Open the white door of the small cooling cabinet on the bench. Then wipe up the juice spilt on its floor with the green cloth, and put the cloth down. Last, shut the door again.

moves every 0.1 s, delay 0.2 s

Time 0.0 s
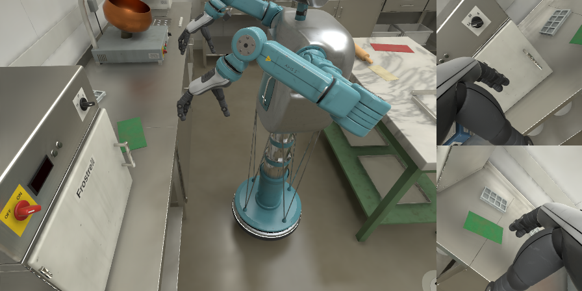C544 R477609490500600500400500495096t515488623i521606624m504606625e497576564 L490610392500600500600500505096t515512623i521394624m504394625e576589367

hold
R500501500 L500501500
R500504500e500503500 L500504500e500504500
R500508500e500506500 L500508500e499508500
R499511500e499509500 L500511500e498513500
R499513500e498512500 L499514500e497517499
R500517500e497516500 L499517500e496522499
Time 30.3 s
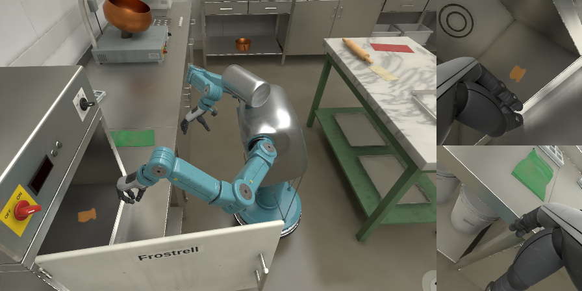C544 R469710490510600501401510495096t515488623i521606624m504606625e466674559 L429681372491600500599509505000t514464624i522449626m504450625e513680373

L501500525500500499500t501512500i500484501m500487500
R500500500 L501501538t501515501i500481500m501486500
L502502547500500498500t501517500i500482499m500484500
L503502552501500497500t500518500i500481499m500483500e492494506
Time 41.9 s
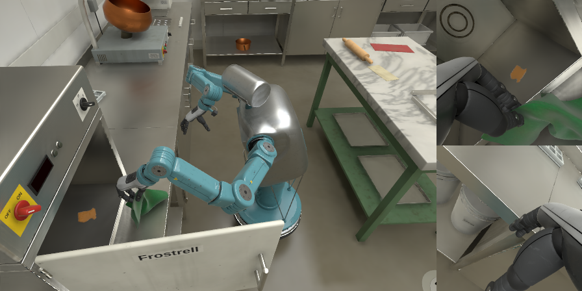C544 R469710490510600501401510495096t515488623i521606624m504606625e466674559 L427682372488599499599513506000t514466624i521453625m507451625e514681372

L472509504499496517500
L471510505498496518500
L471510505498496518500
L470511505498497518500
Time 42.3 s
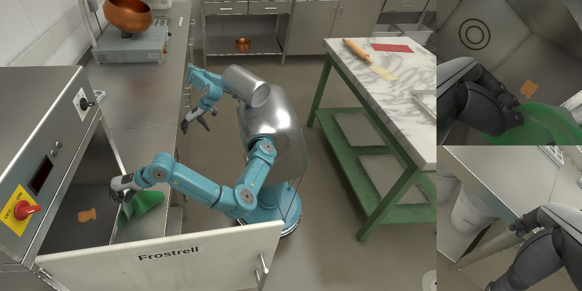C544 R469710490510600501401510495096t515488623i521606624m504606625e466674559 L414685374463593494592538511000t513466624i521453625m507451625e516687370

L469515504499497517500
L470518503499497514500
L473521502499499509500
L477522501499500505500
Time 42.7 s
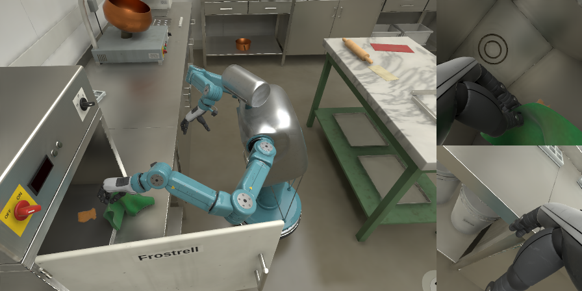C544 R469710490510600501401510495096t515488623i521606624m504606625e466674559 L402690375444583491581556514000t513466624i521453625m507451625e514692370

L479523500
L479521499e486502507
L474514499
L470505499
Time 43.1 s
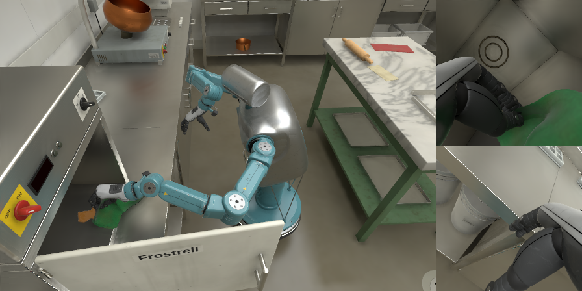C544 R469710490510600501401510495096t515488623i521606624m504606625e466674558 L390700375439579489578561513000t513466624i521453624m507451625e508694373

L467504499
L466503498
L466503498500499500500
L468503497
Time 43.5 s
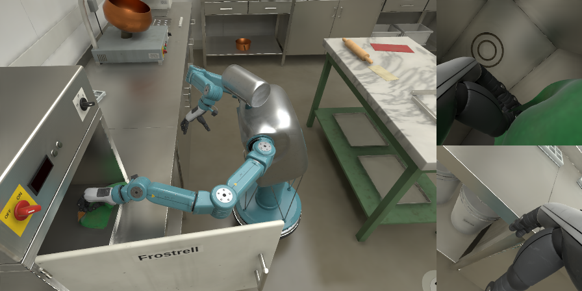C544 R470710490510600501401510495096t515488623i521606624m504606625e466674558 L379701374439579490578562513000t513466624i521453625m507451625e496693381

L478503491
L490503485
L500503481
L507502483
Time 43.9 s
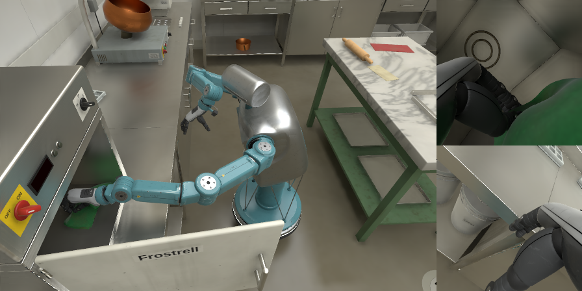C544 R469710490510600501401510495096t515488623i521606624m504606625e466674558 L368701372439579489578562514000t513466624i521453625m507451625e485692392

L518502489
L529502496e535501464
L535502500e540500464
L535501501
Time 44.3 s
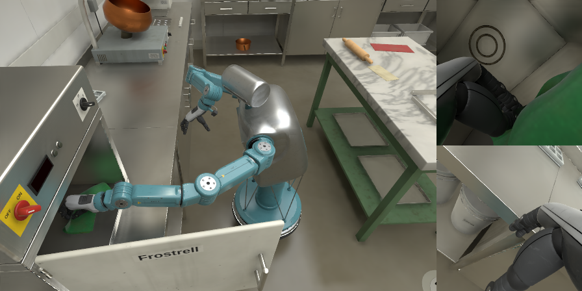C544 R469710490510600501401510495096t515488623i521606624m504606625e466674559 L373701367439579489577562514000t513466624i521453625m507451625e493693383

L533495501
L532486501
L530474502501501499500
L529469502501501497500
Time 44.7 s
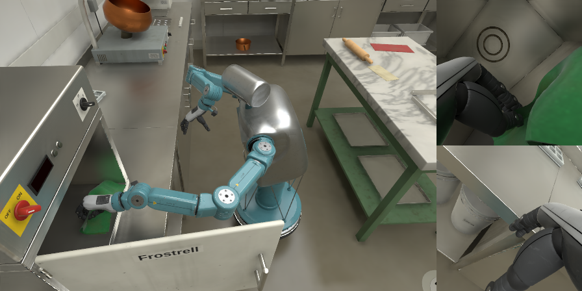C544 R469710490510600501401510495096t515488623i521606624m504606625e466674559 L388700367439579489577562514000t513466624i521453625m507451625e508693373

L532472503501502492500
L535476504501503486500
L535483504502504483500
L533489505502504482500
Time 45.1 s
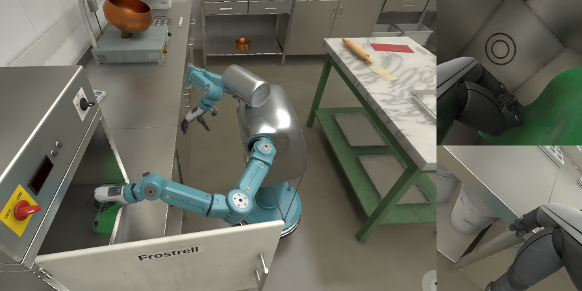C544 R469710490510600501401510495096t515488623i521606624m504606625e466674559 L401688368445583491582556513000t513466624i521453625m507451625e515689370

L532492505502504481500
Re500500499 L531491505502504481500e499484504
L529492505502504483500
L527493504502503484500
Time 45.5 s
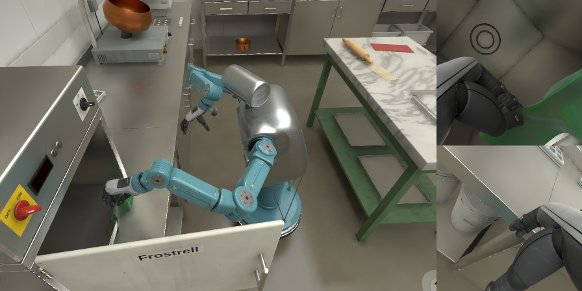C544 R469710490510600501401510495096t515488623i521606624m504606625e466674559 L417684371468595496594532510000t513466624i521453625m507451625e516684371

L521495503501503487500
L514496503501502491500
L508498501500501495500
L502499500500500498500
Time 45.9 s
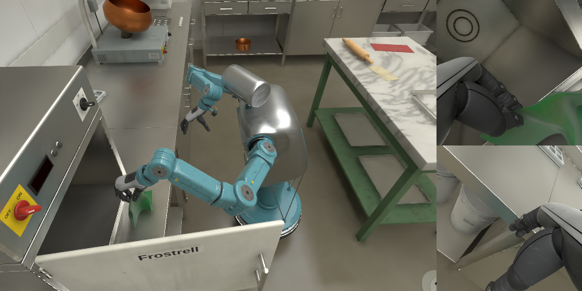C544 R469710490510600501401510495096t515488623i521606624m504606625e466674559 L428681373488599499599512505000t513465624i521453625m507451625e514680373

L500500500
hold
hold
L501501512500502500500
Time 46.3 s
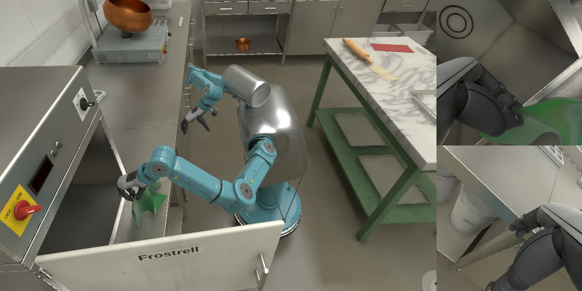C544 R469710490510600501401510495096t515488623i521606624m504606625e466674559 L429681373491600500599509505000t513465624i521453625m507451625e514679373

L502501526500504501500
L504502539500506502500
L505502547501507503500
L505503552501507503500e503500499
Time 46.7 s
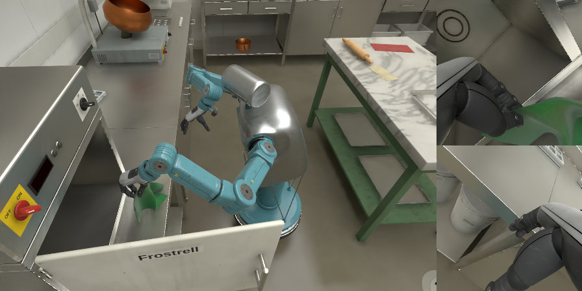C544 R469710490510600501401510495096t515488623i521606624m504606625e466674559 L430681381490599500599510501000t513465624i521453625m507451625e515680372

L505503554501508502500
L504503554501508502500
L501504553501508502500
L497505552501508502500
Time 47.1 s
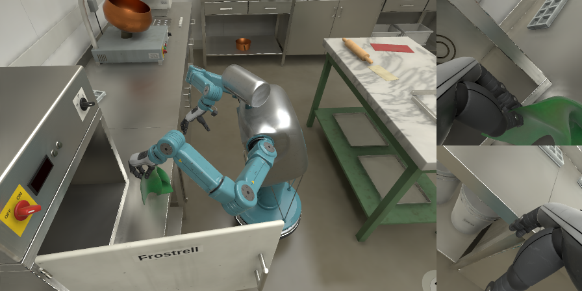C544 R469710490510600501401510495096t515488623i521606624m504606625e466674558 L431683403486599502599514490000t513465624i521453625m507451625e514680373

L493506551501507502500
L489508548501506502500e482495512
L486508546501506503500e481494514
L484508545501506502500e477496517
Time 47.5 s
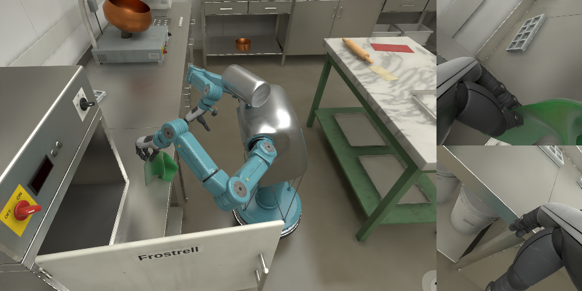C544 R469710490510600501401510495096t515488623i521606624m504606625e466674558 L429685425483598504596517480000t513465624i521453625m507451625e506678377

L481510543501506502500e475497520
L479510542501505502500e476496521
L479510541501505502500
L479510542501505502500
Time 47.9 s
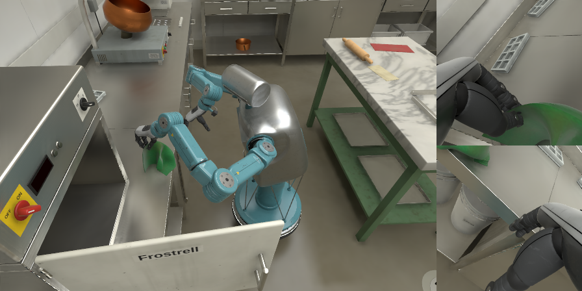C544 R469710490510600501401510495096t515488623i521606624m504606625e466674558 L420689446481598507594521471000t513465624i521453625m507451625e496676385

L479510541500505502500
L480511540500504502500
L481513538501504502500
L484517533501503502500
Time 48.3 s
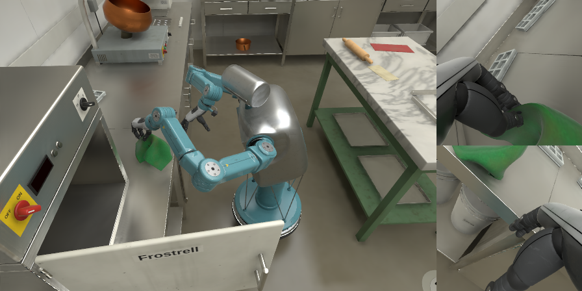C544 R469710490510600501401510495096t515488623i521606624m504606625e466674558 L412693462479598508591522466000t513466624i521453625m507451625e485677397

L487520527500502502500e488505518
L490523521e492506512
L492523516
L493521512
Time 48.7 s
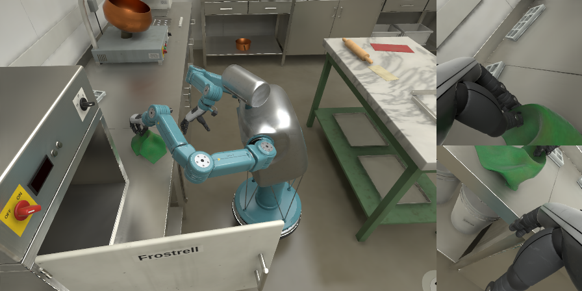C544 R469710490510600501401510495096t515488623i521606624m504606625e466674558 L405701475478597509589524462000t513466624i521453625m507451625e479679405

L495516510
L498509506
hold
hold
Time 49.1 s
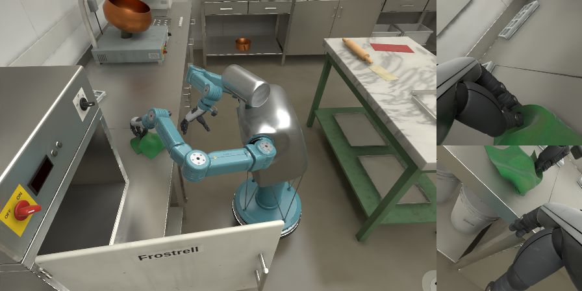C544 R469710490510600501401510495096t515488623i521606624m504606625e466674559 L402709480477597509589524462000t513466624i521453625m507451625e477682408

hold
hold
L500499500t506464483
Lt505475490i498512493m498505496
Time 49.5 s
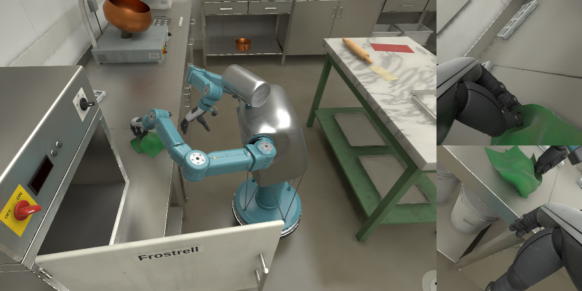C544 R469710490510600501401510495096t515488623i521606624m504606625e466674559 L402709481477597509589524462000t513466624i521453625m507451625e477682408

L500498500t503496498i500492500m499490499
L500497500t502512500i500477501m499477501
L500487500t503515501i499477501m499480500
L500476500t501516501i498480500m499485500
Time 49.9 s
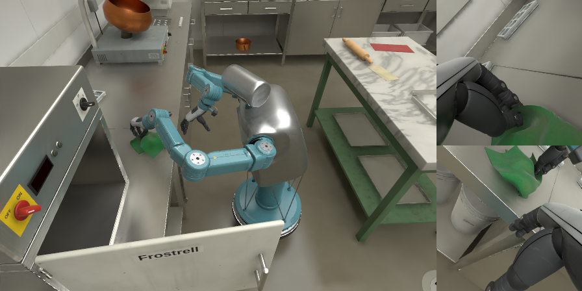C544 R469710490510600501401510495096t515488623i521606624m504606625e466674559 L402709481477597509589524462001t513464623i523450624m505445624e477682408

L502468499t500507501i499492500m499495500
L506464497t500502500m499499500e506482501
L516465491501499500500e510482492
L526467486502499500500t500499500m500501500e514486482
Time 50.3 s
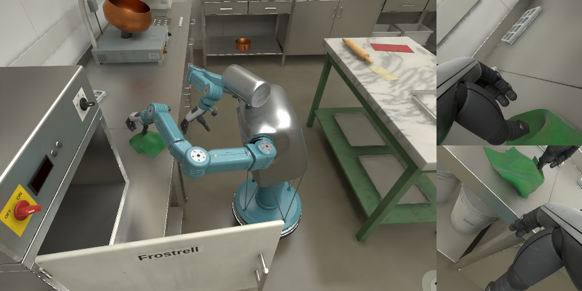C544 R469710490510600501401510495096t515488623i521606624m504606625e466674558 L403698480477597509589524462037t515479624i521427625m504427625e478676410

L536474480503499500500e519489472
L543480476504498500500
L547484473504498500500
L547487472504498500500
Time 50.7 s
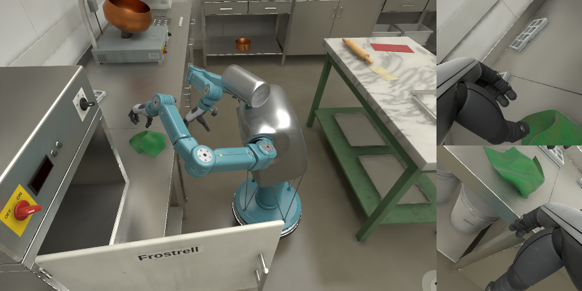C544 R469710490510600500401510495096t515488623i521606624m504606625e466674559 L415685474476596512590526465036t515479624i521428625m504428625e486672399

L544490468505497500500
L543493464507496500500
L539499459510495500500e544515460
L535504455512494500500
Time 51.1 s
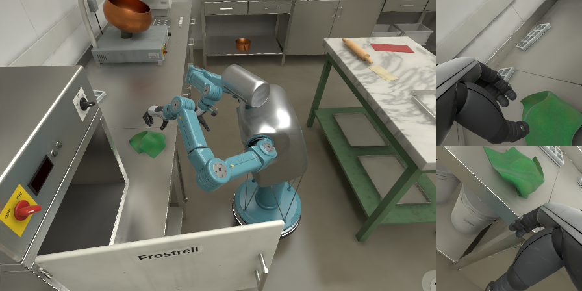C544 R469710490510600500401510495096t515488623i521606624m504606625e466674559 L435680462474595519591531470036t515478625i521428625m504428625e500674383

L532507452513493500500
L530510451513493501500
L529510451513492501500
L529509452514492501500
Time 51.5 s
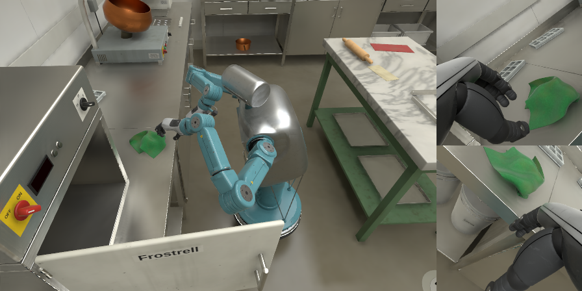C544 R469710490510600500401510495096t515488623i521606624m504606625e465674559 L450681443470590532592536485036t515478625i521428625m504428625e524686368

L530508452514492501500
L532506453513492501500
L533503454513491501500e563530508
L534501455513490501500e556531514
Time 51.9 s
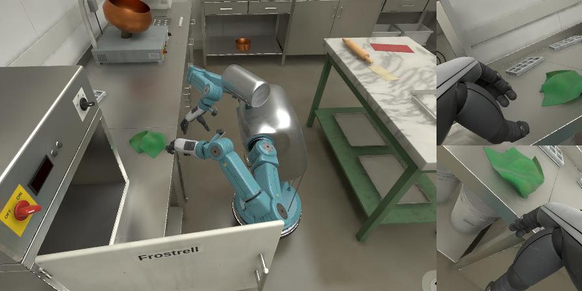C544 R469710490510600500401510495096t515488623i521606624m504606625e465674559 L463685423462581546591540504036t515478625i521428625m504428625e554699365

L535499455513490501500e549530518
L536498456512489501500e542528520
L537495458512489501500e533525520
L538493459512489501500e528523520
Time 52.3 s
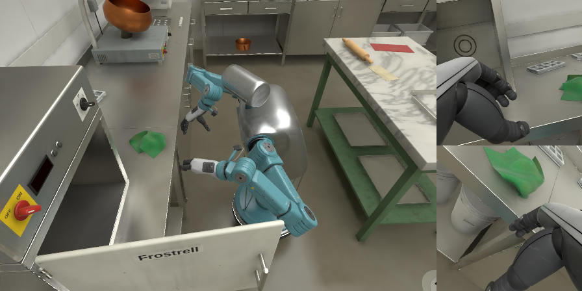C544 R469710490510600501401510495096t515488623i521606624m504606625e466674558 L478684404453569554588540525036t515478625i521428625m504428625e576712373

L539491460512488501500
L539490461512488501500
L539490462512488501500
L539490461511488501500
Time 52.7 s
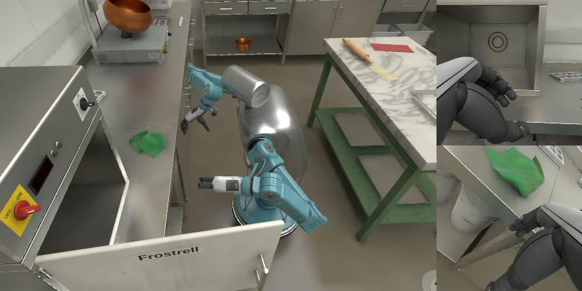C544 R469710490510600501401510495096t515488623i521606624m504606625e465674558 L494681387441558557581536547036t515478625i521428625m504428625e587720381

L539490461511488501500e512503511
L539490462512488501500e509501508
L539490462512488501500e501503502
L538490462512488501500e501498500
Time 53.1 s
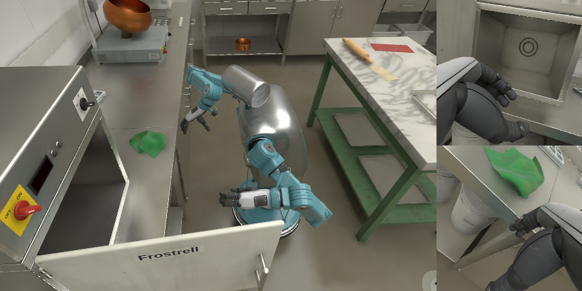C544 R469710490510600500401510495096t515488623i521606624m504606625e466674558 L511676371430546554570528566036t515478625i521428625m504428625e593722387

L538490462512487501500e499495497
L539490462511487501500e498493495
L538490462511488501500
L536490461511488501500
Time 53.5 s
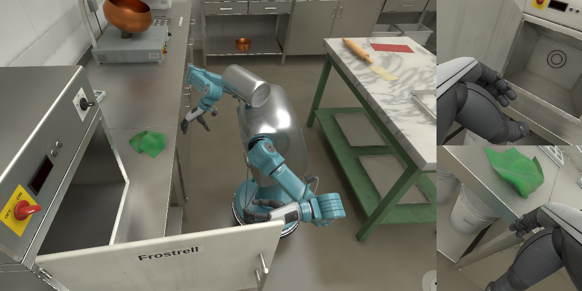C544 R470710490510600500401510495096t515488623i521606624m504606625e466674559 L528671354420535548555515582036t515478625i521428625m504428625e592721386

L532491459510487501500
L526493456507486501500
L517495452504485500500
L510497450502484500500
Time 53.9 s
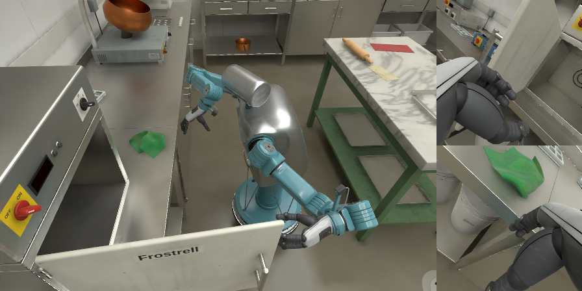C544 R469710490510600500401510495096t515488623i521606624m504606625e466674559 L543667337411527537539503592036t515478625i521428625m504428625e594712385

L502499449501486500500
L495500451500490500500
L481500461499498499500
L468500471499505499500
